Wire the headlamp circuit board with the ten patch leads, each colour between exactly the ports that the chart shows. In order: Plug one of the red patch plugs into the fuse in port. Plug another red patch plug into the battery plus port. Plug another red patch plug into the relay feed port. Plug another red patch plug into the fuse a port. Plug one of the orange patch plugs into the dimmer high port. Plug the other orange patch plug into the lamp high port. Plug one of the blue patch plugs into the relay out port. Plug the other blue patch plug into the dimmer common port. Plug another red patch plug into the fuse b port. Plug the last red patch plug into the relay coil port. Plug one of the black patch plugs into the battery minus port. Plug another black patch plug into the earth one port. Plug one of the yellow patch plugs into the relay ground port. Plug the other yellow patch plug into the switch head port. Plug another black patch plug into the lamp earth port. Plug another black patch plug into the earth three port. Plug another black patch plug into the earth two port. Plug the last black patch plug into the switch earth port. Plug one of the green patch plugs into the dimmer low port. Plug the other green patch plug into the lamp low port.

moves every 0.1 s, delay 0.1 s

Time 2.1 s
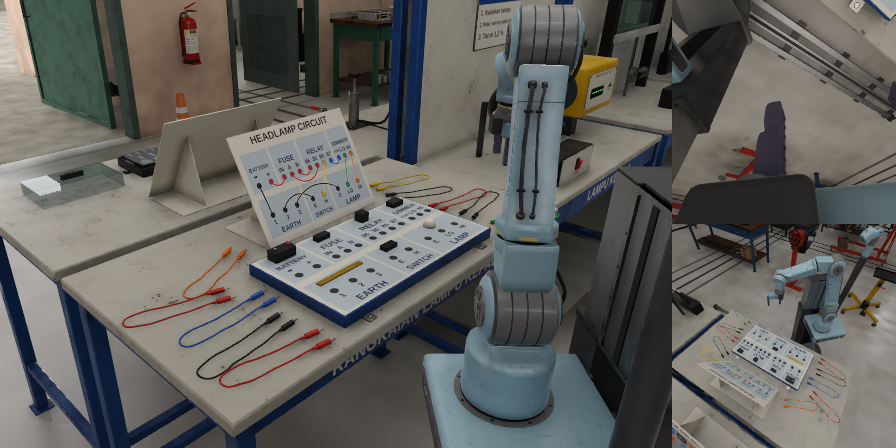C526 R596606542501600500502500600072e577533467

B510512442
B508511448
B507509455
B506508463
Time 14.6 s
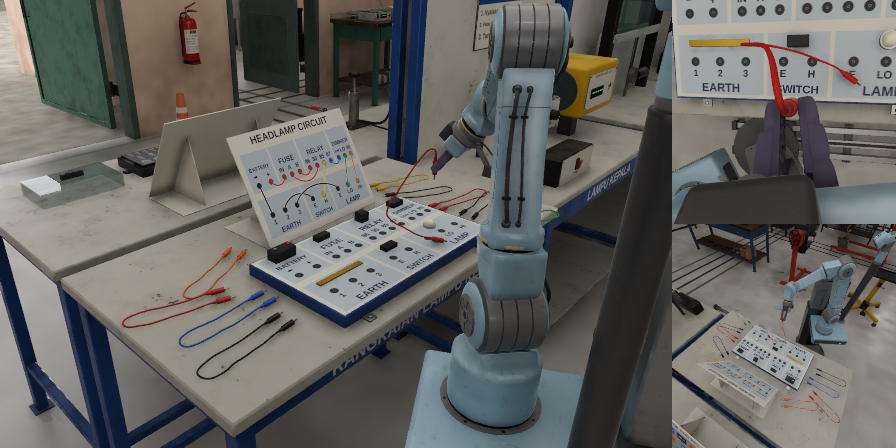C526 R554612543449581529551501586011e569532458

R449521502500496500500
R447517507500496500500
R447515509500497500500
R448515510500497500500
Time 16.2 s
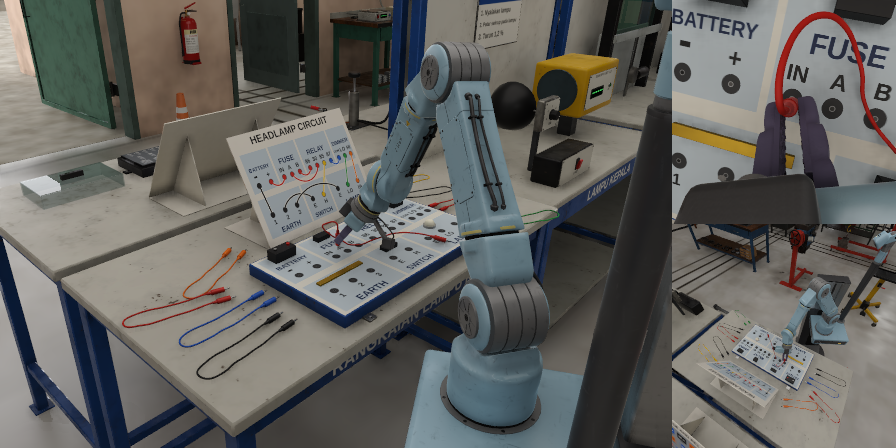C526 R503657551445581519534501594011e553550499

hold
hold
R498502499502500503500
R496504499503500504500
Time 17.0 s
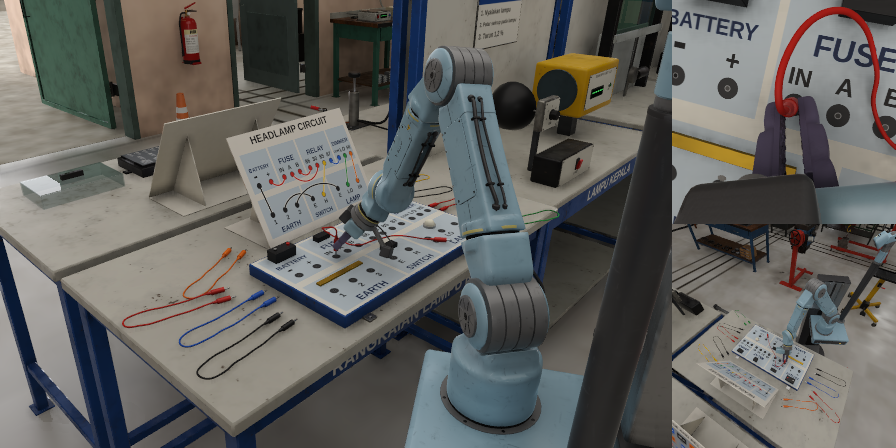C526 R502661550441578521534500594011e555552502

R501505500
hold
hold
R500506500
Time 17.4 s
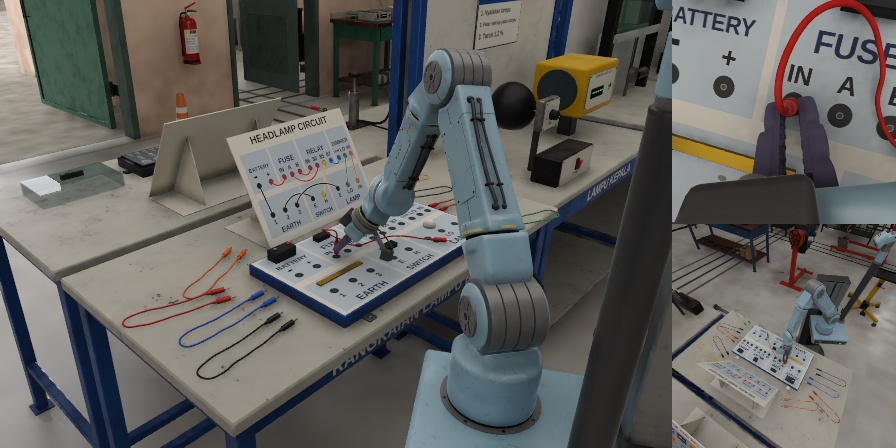C526 R503662550441578521534500594011e555553504

R500509500
R500510500
R500511500
hold
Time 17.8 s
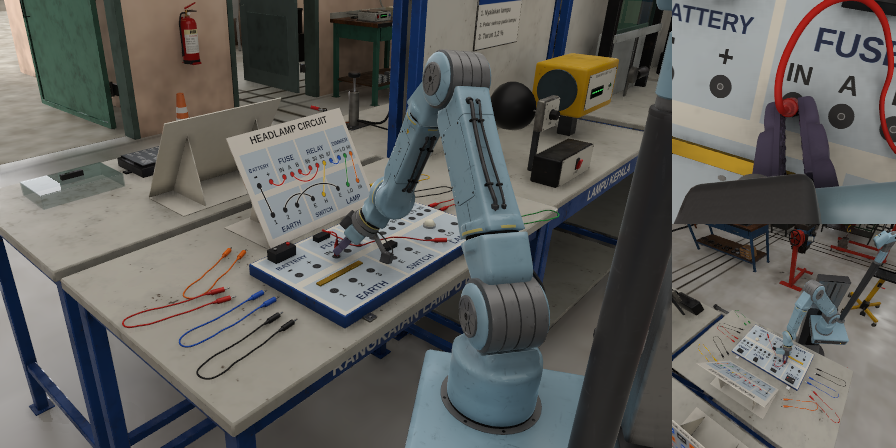C526 R503664550441577522534499594011e555554505

hold
R500503500
R500501500
R500500500
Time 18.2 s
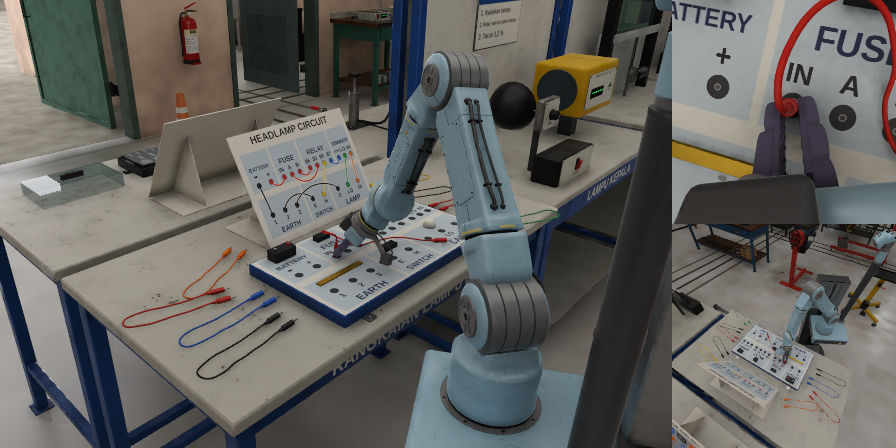C526 R502665550441578522534500594011e555555506

hold
hold
hold
hold
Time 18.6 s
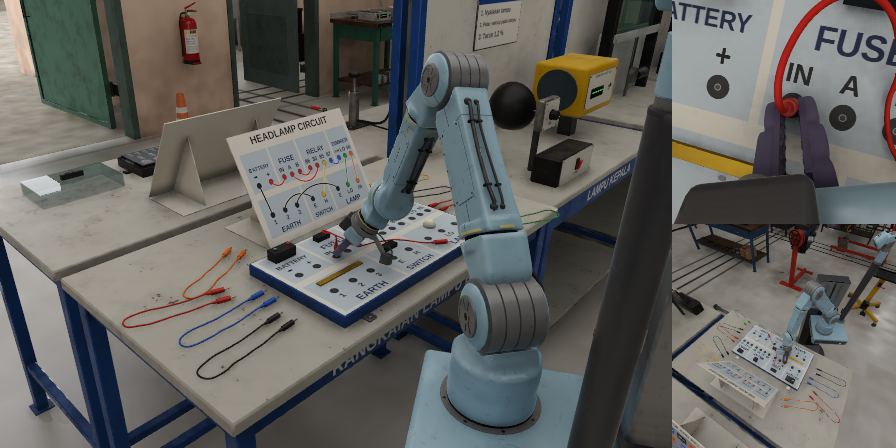C526 R502664550441578521534500594011e554555505

R500500500499500500510
R500500500499500500507
hold
hold
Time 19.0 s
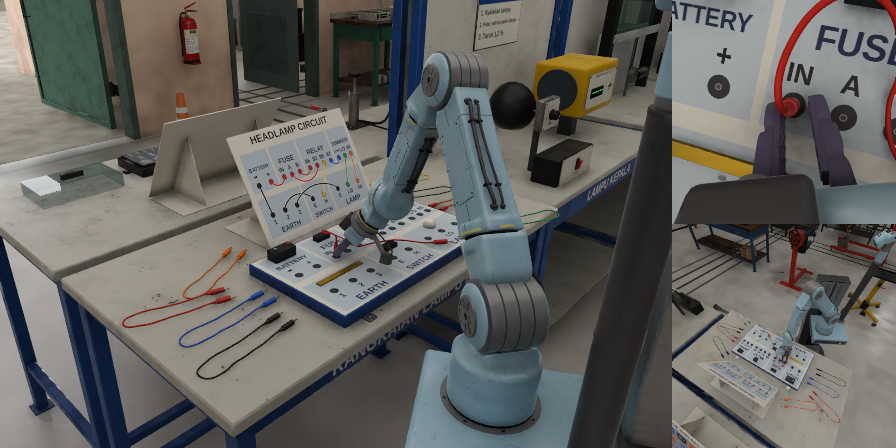C526 R502665550441578521534501594018e554555505

R501499500
R502497498
R503494497
R506486496
R511477497
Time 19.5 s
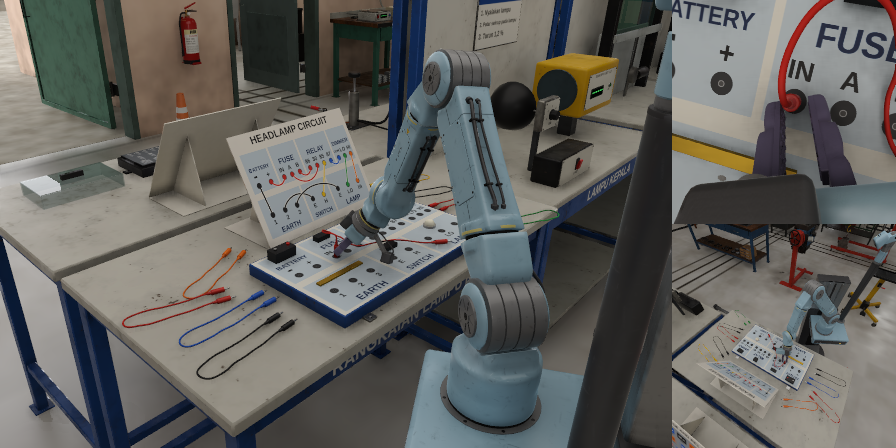C526 R503663550441578521534500594018e555554504

R515469497500497500500
R517466497500494499500
R519466498500492498500
R521469499499491497500
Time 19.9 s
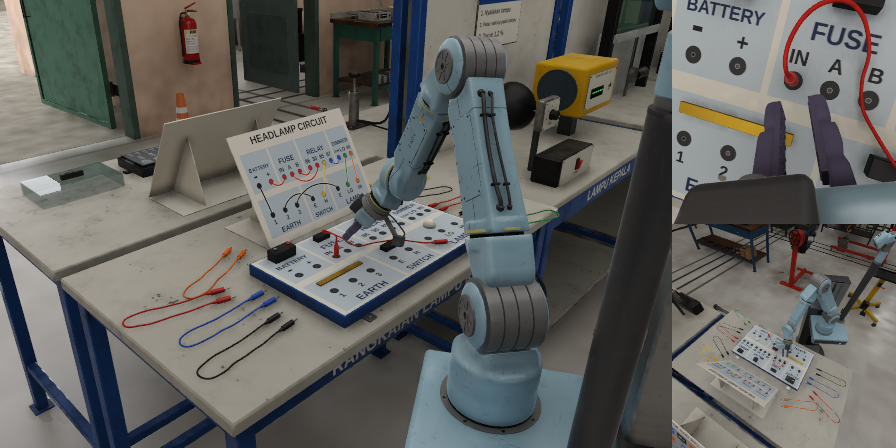C526 R509651548441579518530500596018e559546494

R523471501499489495500
R525473502499488493505
R527477504499486490500
R529481506498486487500
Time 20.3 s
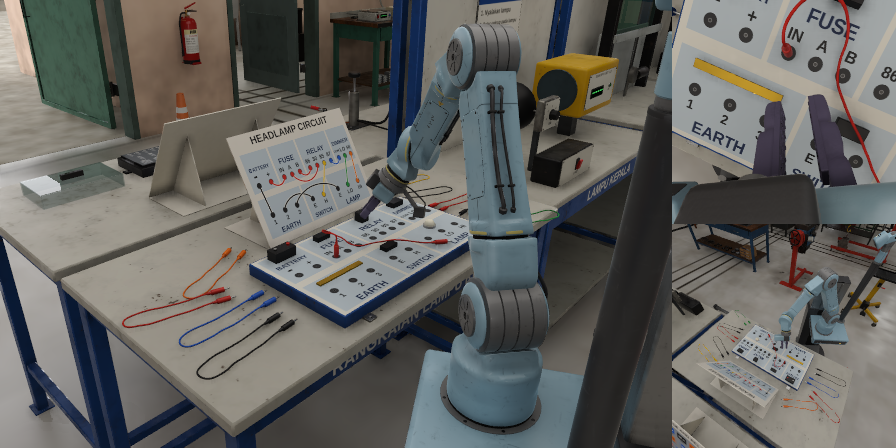C526 R520638548445583509515500599020e561541486

R530487507499486483500
R531491508500487479500
R531496510501488475500
R530502511503489473500
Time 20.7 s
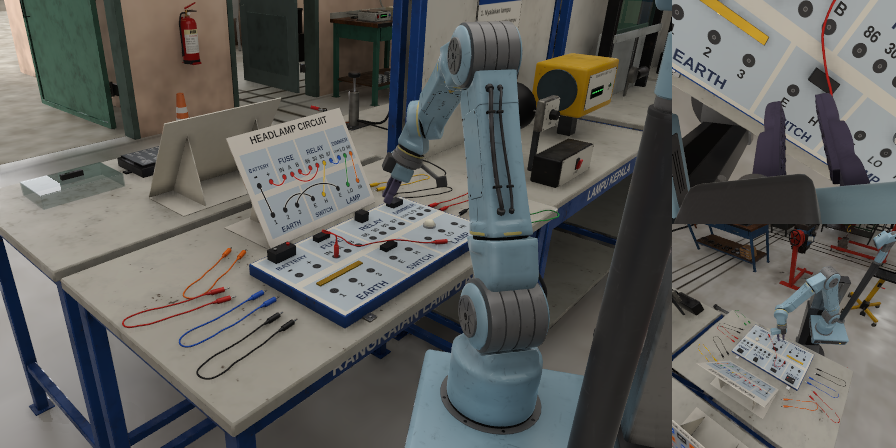C526 R533631551467594498495500600023e560540484

R527506510504490472500
R525509510504492471500
R522512510505494471500
R521515510506494470500
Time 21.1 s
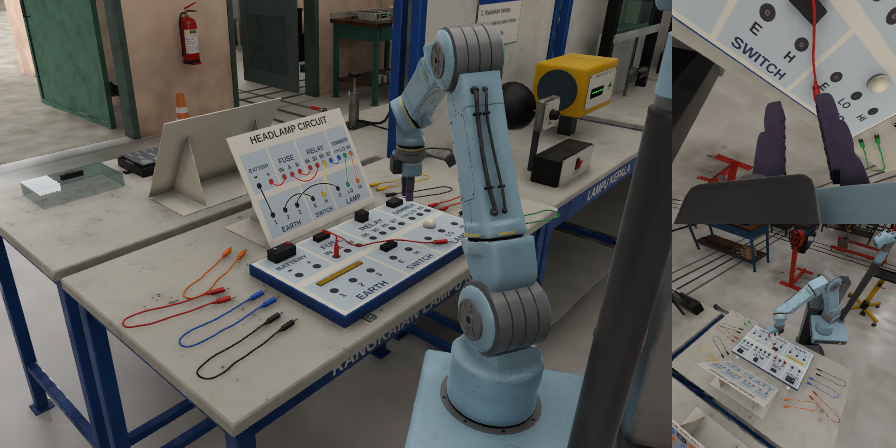C526 R545632555503600501483500598023e553542485

R519517509507495471500
R517521508507496471500
R515525507507497471500
R513529506507497471500
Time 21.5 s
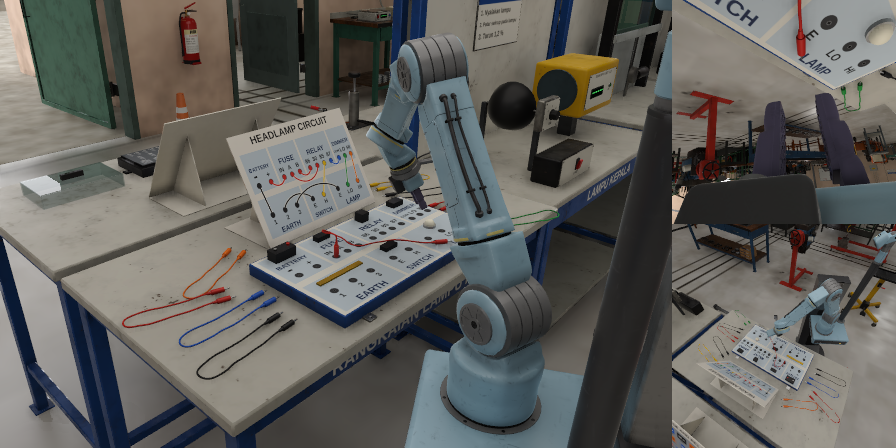C526 R555639560549586512476500597023e539547489

R510532505506498475500e453537517
R508534503505498481500
R505531502503499490500
R501524500
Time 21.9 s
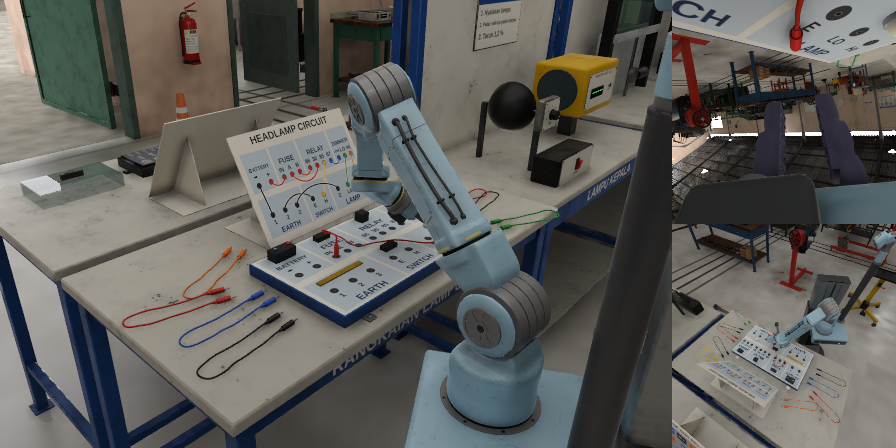C526 R560652562576561521473500596023e520562496

R500513499
R500505499
hold
hold
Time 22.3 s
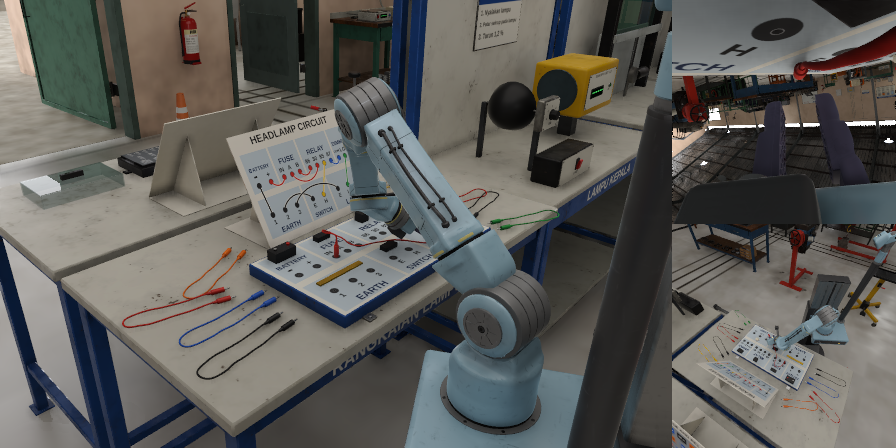C526 R561658562578559522473500596023e516567499

R507503503500502500500
R514505507500504500500
R518508508499505500500
R516509507500505500500
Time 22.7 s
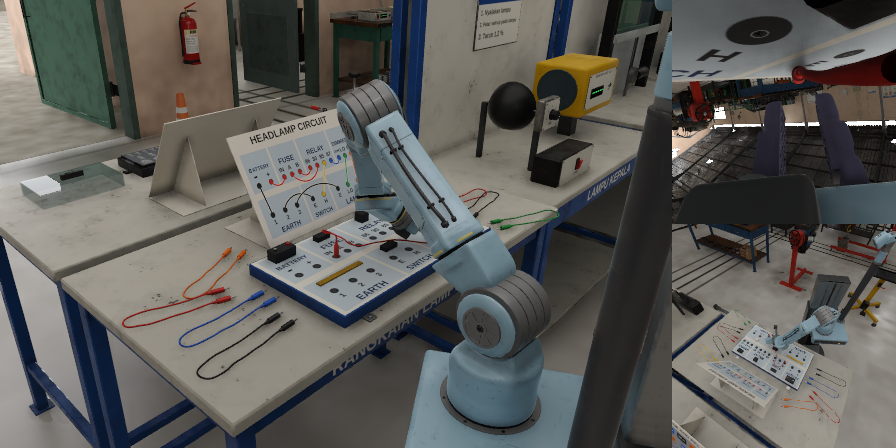C526 R565660564579559519477500597023e517569501

R512511505500504500500
R508511504500503500500
R504509502
R501506501
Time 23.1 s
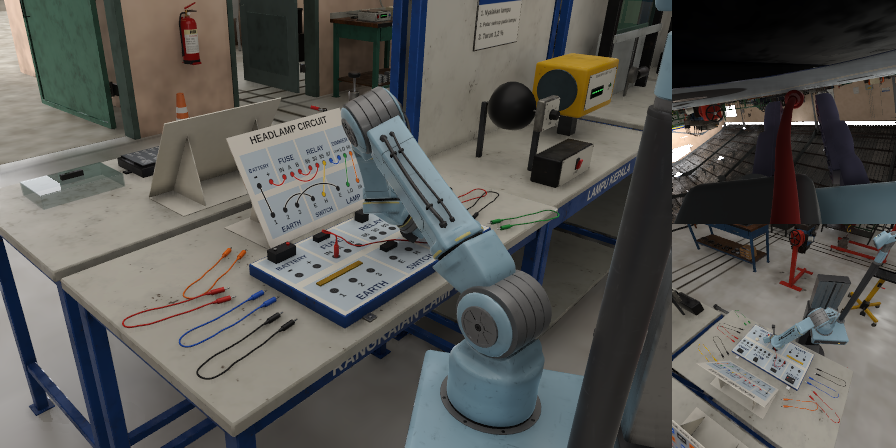C526 R570664566580559514483500598023e519573507

R500503500
hold
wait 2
R500502500499500500477
hold
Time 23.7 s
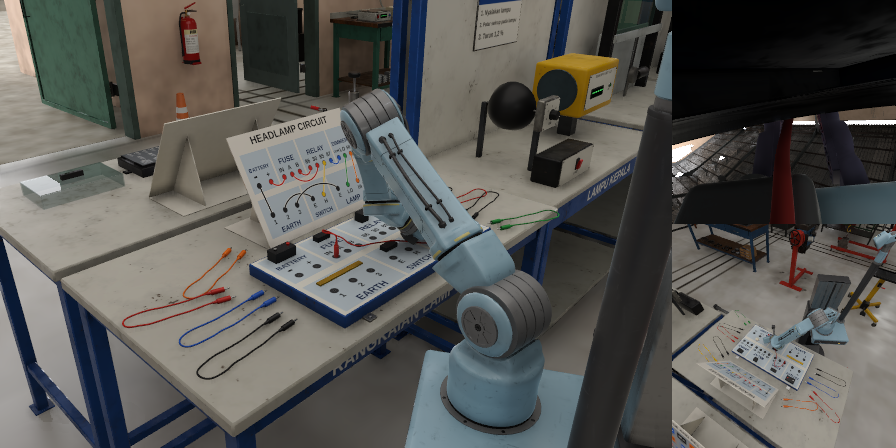C526 R570665566580559514483500598023e519574508

hold
hold
hold
hold
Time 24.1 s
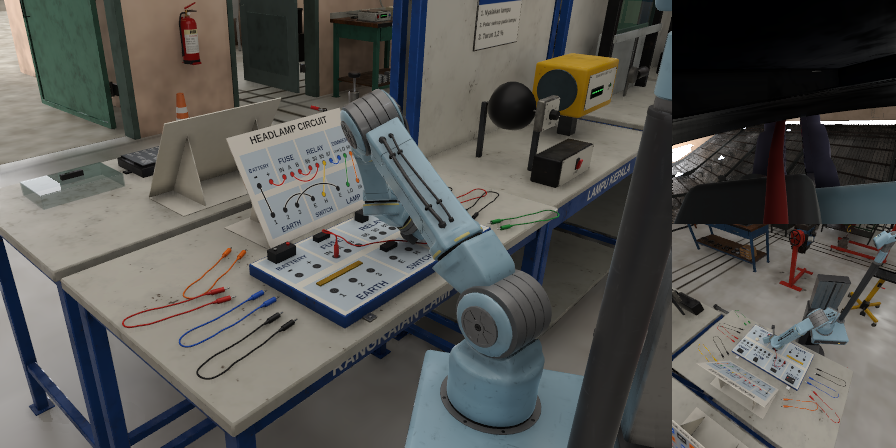C526 R570665567580559514483500598011e519574508

hold
hold
R499487498
R498471498499500501500
R493455498499500508500
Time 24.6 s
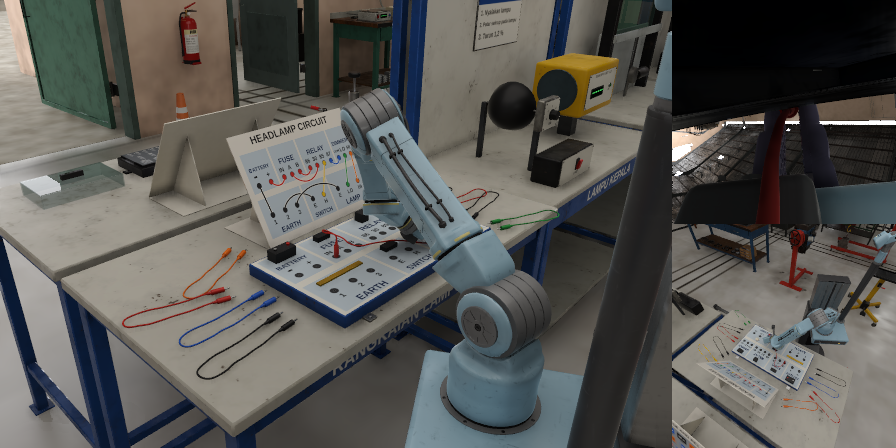C526 R569663566580559514483500598011e519573507

R486447497498500516500
R480448493496501523500
R474454491495501527500
R469461490495501529500
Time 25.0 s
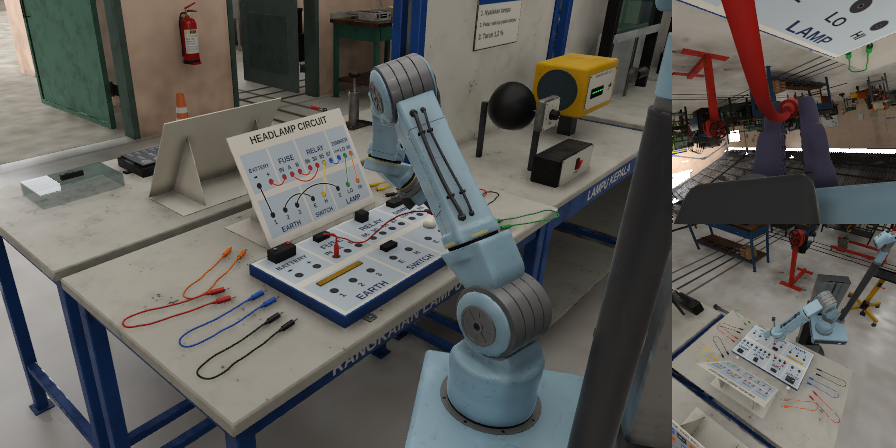C526 R565645565569572512483500598011e534554495

R466466489495502530500
R462471488495503531500
R460477487495503531500
R456482485496503531500
